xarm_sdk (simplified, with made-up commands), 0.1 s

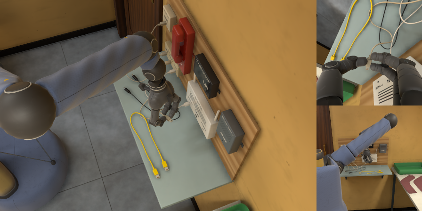R 427 -775 100, 2 -19 -98, 100 9 1, 6, tips 0 -16 159, 15 13 160, -15 13 161. Base. Camera -101 -1177 1238, 41 34 -85, 64 -77 0
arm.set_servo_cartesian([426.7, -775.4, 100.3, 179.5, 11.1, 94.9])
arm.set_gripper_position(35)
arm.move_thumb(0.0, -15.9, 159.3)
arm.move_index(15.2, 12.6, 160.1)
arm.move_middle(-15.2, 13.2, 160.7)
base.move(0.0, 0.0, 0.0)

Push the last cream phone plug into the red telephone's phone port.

arm.set_servo_cartesian([447.2, -748.8, 116.5, 179.4, 12.9, 108.4])
arm.set_gripper_position(0)
arm.move_thumb(0.0, -10.8, 156.9)
arm.move_index(15.2, 9.6, 159.1)
arm.move_middle(-15.2, 7.6, 158.3)
